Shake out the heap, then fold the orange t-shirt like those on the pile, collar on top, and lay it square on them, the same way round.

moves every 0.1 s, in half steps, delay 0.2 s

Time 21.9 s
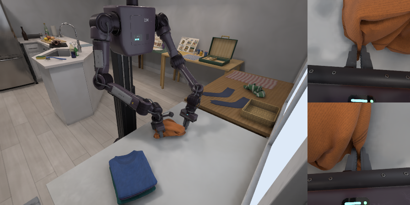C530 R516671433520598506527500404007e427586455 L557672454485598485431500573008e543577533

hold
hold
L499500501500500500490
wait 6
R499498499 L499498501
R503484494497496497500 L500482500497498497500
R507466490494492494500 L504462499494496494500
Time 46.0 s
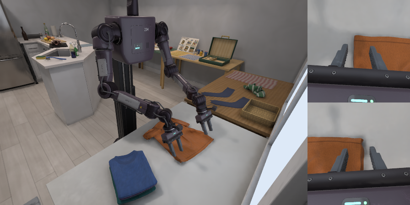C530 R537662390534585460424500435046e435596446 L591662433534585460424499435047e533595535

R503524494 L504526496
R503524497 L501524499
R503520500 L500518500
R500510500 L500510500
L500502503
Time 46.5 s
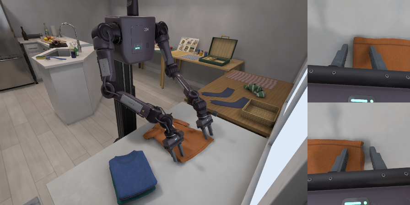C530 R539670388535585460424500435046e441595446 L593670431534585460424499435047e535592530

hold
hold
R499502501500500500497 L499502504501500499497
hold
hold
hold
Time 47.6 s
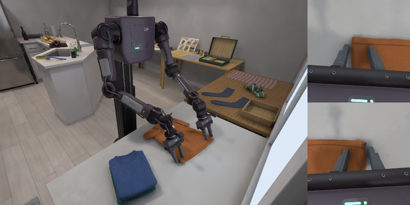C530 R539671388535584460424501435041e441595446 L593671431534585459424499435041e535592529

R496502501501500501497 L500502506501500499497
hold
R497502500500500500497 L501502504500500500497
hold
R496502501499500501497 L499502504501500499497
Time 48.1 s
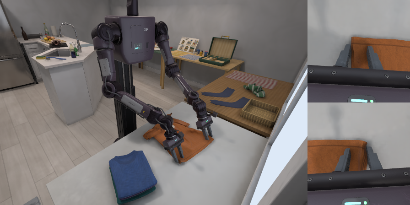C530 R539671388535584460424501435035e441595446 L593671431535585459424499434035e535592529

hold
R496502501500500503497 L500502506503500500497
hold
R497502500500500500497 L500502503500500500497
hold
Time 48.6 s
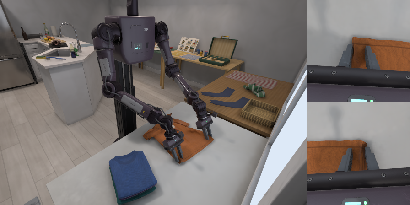C530 R539671388535584460424500435026e441595446 L593671431534585459424500435027e535592529

R494502500499500501497 L500502506500500500497
hold
R497502500501502501497 L501502504503498500497
hold
R496502499499500501497 L500502506501500499497
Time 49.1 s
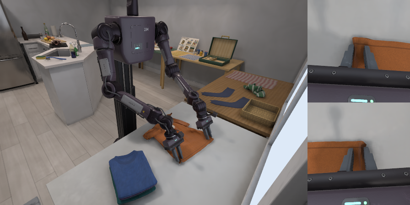C530 R539671388536584459425500434021e441595446 L593671431534584459424499435022e535592529

hold
R494502500501500501497 L501502504500500500497
hold
R496502501499500501497 L500502506500498500497
hold
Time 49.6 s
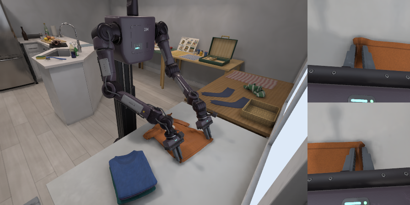C530 R539671388536584460424501435013e441595446 L593671431534585459424499435014e535592529

R496502501500500500497 L503502506503500500497
hold
R497502500500500503497 L501502507501500499497
hold
hold
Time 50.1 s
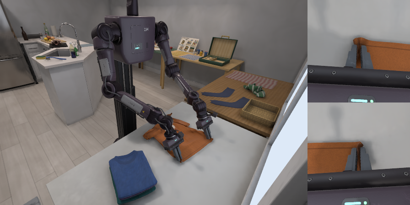C530 R539671388536584460425501434007e441595446 L593671431534585459424499435009e535592528

R496502501500502500500 L501502504
hold
R496502501500500500507 L503502506500498500507
hold
hold
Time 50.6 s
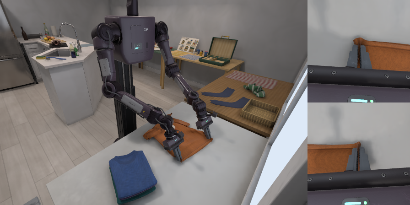C530 R539671388535584459424500435003e441595446 L593671431534585459424500435005e535592528

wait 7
R497502500500500503490 L500502506503500500490
hold
hold
hold
hold
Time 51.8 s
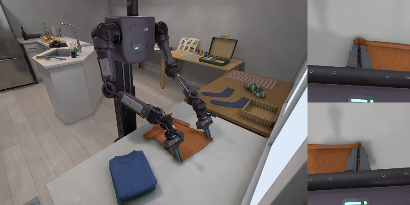C530 R539671388535584460425500434004e442595445 L593671431534585460424500435005e535592528

hold
hold
R496482507499500499500 L498482510499498499500
R497460514 L496460516497498497500
R498446516496498499500 L494446517497498497500
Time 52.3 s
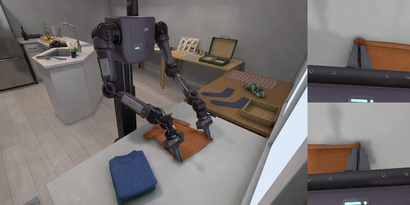C530 R539671388535584460425500434003e442595445 L593671431534585460424500435004e535592528

R498444518496496499500 L491444517497498497500
R500442517497498497500 L491442517497498497500
R501440516496498496500 L493438515496498496500
R503436517494498494500 L493436515494498494500
R501434518493498493500 L493434518493498493500
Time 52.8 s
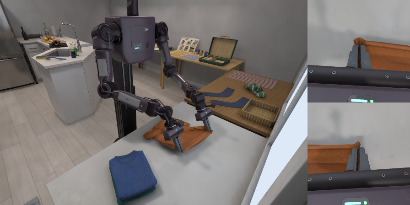C530 R540656392538582458426500433003e435596447 L591656435537583458426500433004e532596539

R501428518490498493500e479494487 L491430523492498491500
R501428518490498493500e479492481 L490428524492498491500
R501426518490498490500 L493426524490498490500e508500540
R500426517490498490500 L494426525490498490500
R500424517490498490500 L494426528490496490500
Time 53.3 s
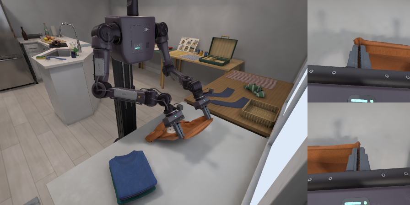C530 R540639397544577453427500431003e428595444 L589638440543577453427500432004e530598550

R501422518490498490500 L494422525490496490500
R501422518489498491500 L495420524490498490500
R501420516487498490500 L498420524489498489500
R503418514489498489500 L500420523487496490500
R504418513490498490500 L501420518489496491500
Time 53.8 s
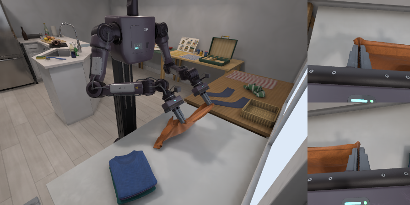C530 R541615402553566447429500430003e423592439 L587615447552567447429500430004e533597561

R504418510490498490500 L505420514490496490500
R504418507489498489500 L507418510489498489500
R507420504489498489500 L507418507487498487500
R508420503487500490500 L508418506490500487500
R510420504487500487500 L508418503490500487500
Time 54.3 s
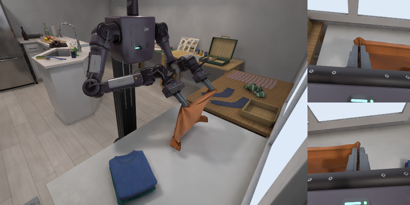C530 R542592404560554442430500428003e422587430 L589592451560555441430499428004e539594566

R508420503487500487500 L508420503489500489500
R508422500489500489500 L510422502489500489500
R511422500490500490500 L510424502489500489500
R511426500490500490500 L511424500489498489500
R510426499489500489500 L511428497490500490500
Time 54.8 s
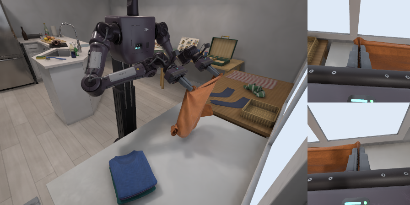C530 R545573404565542437430500428003e427577419 L591573452565543437430500428004e545591565

R510430496490500490500 L511430497490500490500
R510432496492500491500 L510432496490500490500
R510436499490500490500 L511436494490500490500
R511438497490500490500 L511440494492500491500
R510444496492500491500 L511442494492500491500
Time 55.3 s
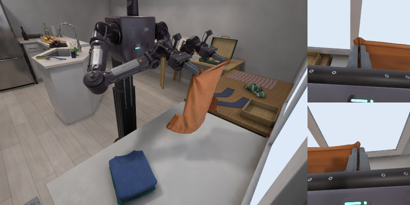C530 R549551403569528433430500428003e433570414 L595551450569529433430500428004e549590559

R507450496493500493500 L511450494493500493500
R503468497 L506470497496498496500
hold
hold
L497498503
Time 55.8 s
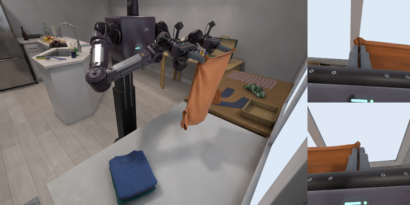C530 R551539402570521432430500428003e438566411 L598539448570521432431500428004e552588552

hold
hold
L497498503
R496498504
hold
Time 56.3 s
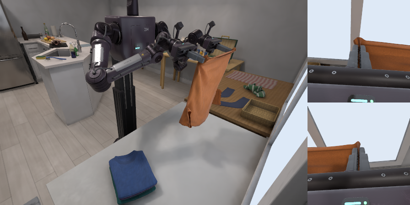C530 R551539402570520432430500428003e438566411 L598539448570521432431500428004e553587553

R497498503
hold
hold
hold
hold
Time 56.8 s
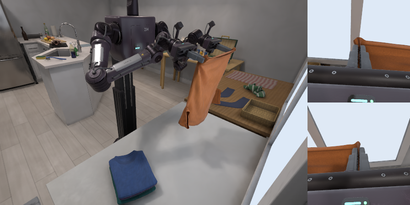C530 R551539402570520432430500428003e438566411 L598539449570521432431500428004e553587553

L496498501
hold
hold
hold
hold
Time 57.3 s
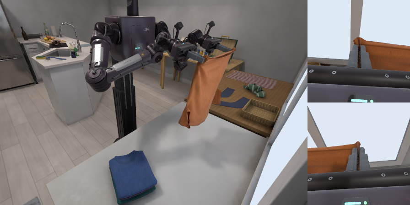C530 R551539402570520432430500428003e438566411 L598539449570521432431500428004e553587553

hold
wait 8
R519512485e508514511 L519512485e493504487
R539524465 L539526465e489506474
R546534458501500501500 L546534455501500501500e492504469
R543538458 L544536460e495500472
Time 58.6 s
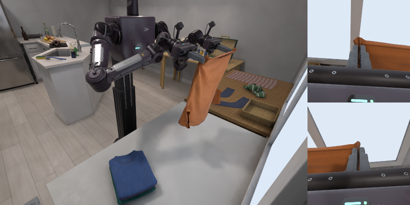C530 R552539401570520432430500428003e438567412 L598539448570521432431500428004e552587552

R539538462501500501500 L540538464e497500477
R534538466 L534538469500500500500e499498479
R529544472 L527542473501500501500e497498483
R523548478501500501500 L523546478e497500489
R514552486 L514552486501500501500e494504497
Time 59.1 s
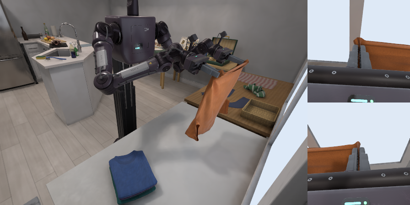C530 R565551388570522432430500429003e444573417 L612551435570522432431500428004e551588546

R506556494503500503500 L506556494503500503500e493506504
R496562504503500506500 L496562504504500504500
R487568513504500507500 L487566513506500506500
R479574518506500506500 L480574520506500506500
R474578522506500506500 L474578525506500506500
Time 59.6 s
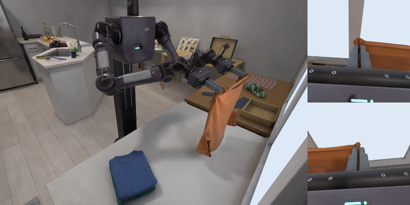C530 R569567385569526432430500429003e444576420 L615567432569526433431500428004e549589547

R470580527506500506500 L470580529506500506500
R467580532506500506500 L466580531507500507500
R466578534507500507500 L466578531507498507500
R464576532507500507500e476510510 L467576532506498506500
R466572534506500506500e477508508 L464572535506500506500
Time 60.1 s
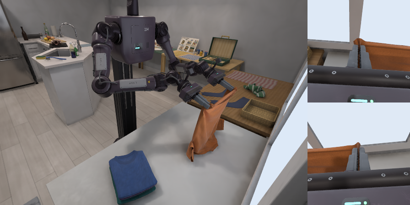C530 R562589392568533434430500428003e436581424 L608589438567534434430500428004e542594557

R463570536506500506500e477512511 L461568538507500507500
R458568541507500507500e476512512 L460566539507500507500
R457564542506500509500 L456566540507500507500
R453562543506500509500 L451564545506500506500
R450564546507500507500 L451562547506500506500
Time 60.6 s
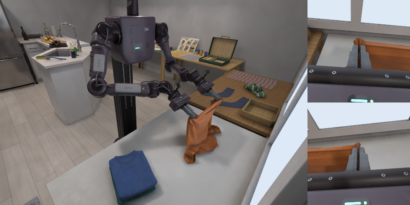C530 R552610401565542437430501428003e429584426 L598609448565543437430500428004e535595568

R451560547506500506500 L451560547507500507500e481494541
R451556547506502506500 L449556547507500507500e481492538
R451554547506502506500 L449554547506498506500e478494535
R450554549507500507500 L449554547506498506500
R449552547507500507500 L451550547506500506500
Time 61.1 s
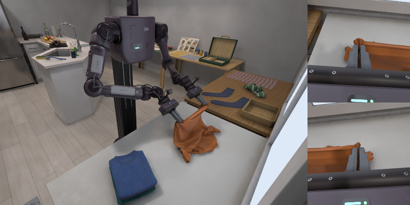C530 R539627414562550439430500429003e421587431 L585627461562550440430500428004e529594580

R450548546506500506500e480504511 L451546547507500507500
R451544547504500507500 L451544547507500507500
R453542546504500507500 L453542546506500506500
R453540546506500506500 L451542545506500506500
R453540546506500506500 L451538545506500506500
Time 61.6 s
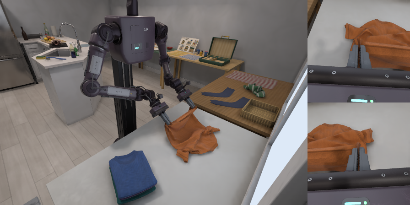C530 R526640426559556442430500428003e415589435 L572640473559557443431500428004e522591590

R453538546506500506500 L451536545506500506500
R453534546506500506500e484502513 L454534545506500506500
R454532542506500506500 L454532545506500506500
R456530540506500506500 L454530542504500504500
R457528542504500504500 L458528541504500504500
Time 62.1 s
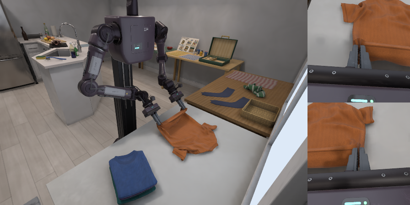C530 R512652440556563446430500428003e410590440 L558652487555564446430499428004e517587598

R457526539504500504500 L458524541504500504500
R461522538503500506500 L459522538504498504500
R464518532503500506500 L464520532504498504500
R479512521e497500503 L480512520
L493502507
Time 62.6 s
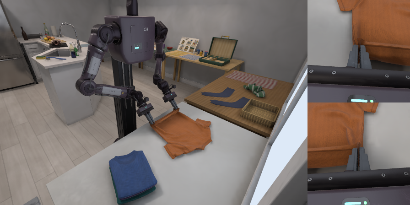C530 R501660451552568449430500428003e405591445 L546659498552568449431499428004e512583604

hold
hold
hold
hold
hold
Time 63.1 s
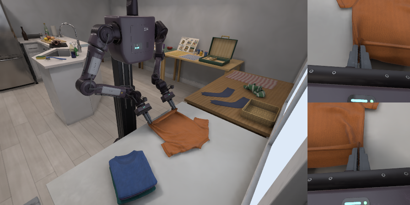C530 R498662454552569449430500428003e405591446 L544661500552570450431499428004e511583605

hold
hold
R497496503493500493500 L499496501493500493500e504498501
R496492504486500486500 L497492503486500486500
R494490503482500481500e494510528 L496490504483500483500
R494488503480500480500e487510538 L494488506482500481500
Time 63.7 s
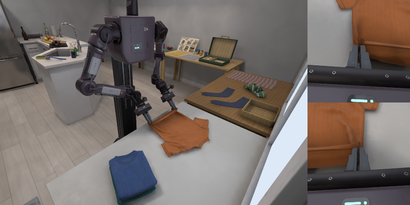C530 R498661453552568449430500428003e405591446 L544661500552569449431499428004e512582605

R494486506479500479500e487510544 L494486506480500477500
R494486506479500479500e490510544 L494488506479500476500
R496486504479500479500e492510544 L494488506479500479500
R494488503480500480500e492508544 L496486504480500480500
R493488504482500481500e494506542 L496488504482500481500
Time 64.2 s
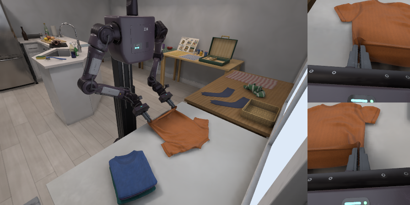C530 R497658455564545438430500428003e403594456 L543658501564546438430500428004e508583604

R494490506485500484500e497504537 L494490503485500484500
R497494503492500491500e500502523 L496494501492500491500
R499498501
hold
hold
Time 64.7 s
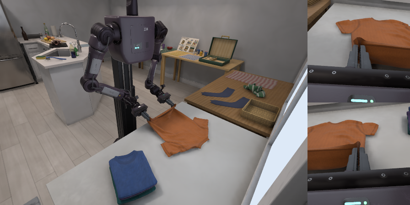C530 R496656456569526433430500428003e401596466 L542655502569526433430500428004e504585602

hold
hold
hold
R500500497 L501500501
hold
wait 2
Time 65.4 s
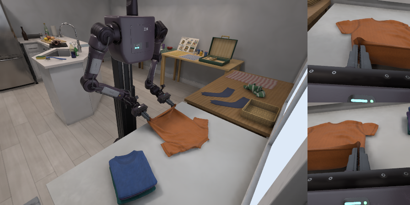C530 R496655456569525433430500428003e401595466 L542655502569526433430499428004e504585602

hold
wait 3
R499500501500500500532 L500500500500498500531
hold
hold
hold
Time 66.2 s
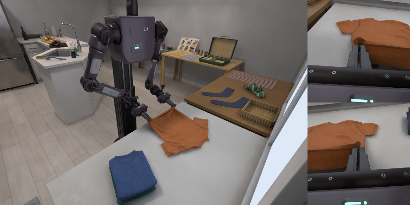C530 R496656456569526433430500428003e401595466 L542655502569526433431499428004e504585601

hold
hold
hold
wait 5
R483496508507500507511e476490501 L490496515506502506511
R467494515514500514500e453480504 L481494529514502514500
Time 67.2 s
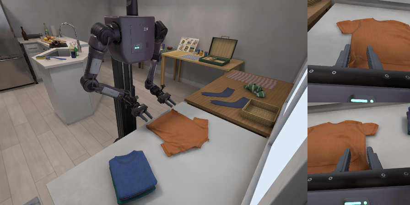C530 R496656456569526433430500428035e401596466 L542655502570526433431499428035e504585601

R467492512517500517500e450476501 L484492532518500519500
R476490507518500519500e455476497 L493490524520500520500
R484488498521500521500e465478487 L500486514521500521500
R490484496522500523500 L503484509521500521500
R493482496521500521500 L504484507521500521500
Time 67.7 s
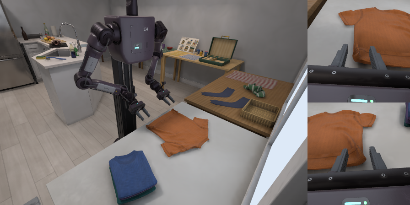C530 R490654458565542437430500428046e391591466 L539654509565543437430499428046e508578609

R493482499520500520500 L501482507521500521500
R493482499518500519500 L500480506518500519500
R494484500515500516500 L499482504514500514500
R499490501508500509500 L499490504508500509500
R499496501
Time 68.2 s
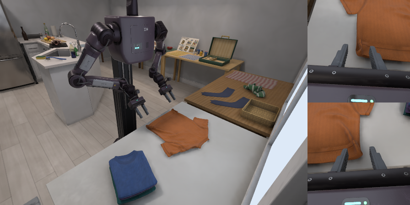C530 R488649457554566448430500428046e386586461 L540649511553567448430500428046e515572614

hold
hold
hold
L500500497e531502492
Le558504485
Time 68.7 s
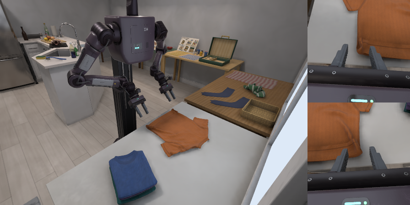C530 R487648458551570450430500428046e386586461 L540648511551571451430500428046e516571615

Le562504484
Le560502481
Le555502479
Le551502478
Le548500475
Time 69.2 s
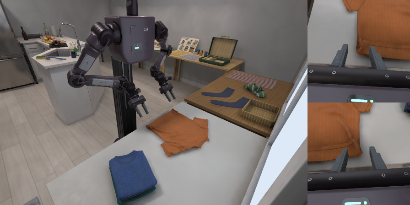C530 R488648457551570450430500428046e386586461 L540648511551571451430500428046e529572611

Le546500475
L499500501e541500474
Le539500474
Le537500472
Le536500471
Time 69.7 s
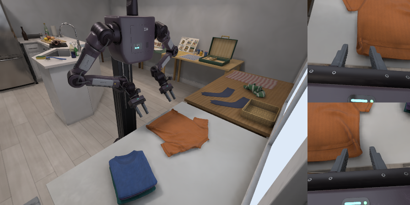C530 R488648457551570450430500428046e386586461 L540648511551571451430500428046e542572604

Le534500469
R500500500501500501484 L499500499501500501484e533500471
R507504496507500507500 L503504494507500507500e529490481
R514508495513500513500 L506508489514500514500e527480493
R520512495517500517500 L509512486518500519500
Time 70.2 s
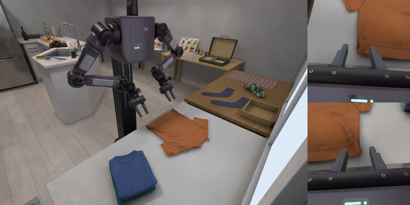C530 R488648457551571451430500428046e386586461 L540648511550571451430500428046e552572596

R520512495518500519500 L509512483518500521500
R516510496517500517500 L507510487517500520500
R513508496515500516500 L503508492515502516500
R509508497514500514500 L501508493514502514500e514478503
R509508497513500513500 L501506493515500516500e511488500
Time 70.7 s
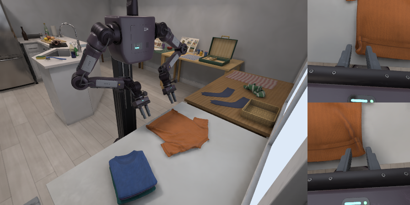C530 R493651456539584462430500428030e391590460 L543651507538585463431499428030e559565595

R509508497513500513500 L503506494515500516500
R509506497513500513500 L503508497514500514500
R509506497513500513500 L503510497514502514500
R507508496514500514500 L503510494517502517500
R507510496515500516500 L503512494520500520500
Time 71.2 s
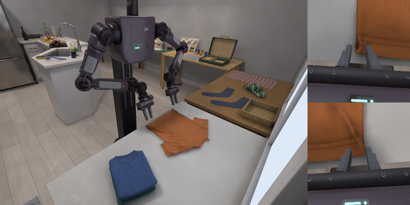C530 R496653455528592472430500428030e396593462 L545653505527593474431500428030e560565594

R507510493517500517500 L503512494522500523500
R507510493517500517500 L504512493524500524500e507540424
R507512493515500516500 L503514492525500526500e528516414
R507512493515500516500 L501512493525502526500e541494413
R507510493515502516500 L500510494525502526500e552472416
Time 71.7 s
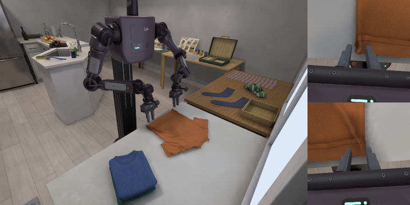C530 R498657453512599488430500428030e405597473 L547656503507599492431499428030e557578581

R504508496514500514500 L501508496522500523500e552460421
R504508496513500513500 L504506496521500521500e540462427
R503506497513500513500 L501506499518500519500e528470434
R501504499510500510500 L501504499514500514500e516478448
hold
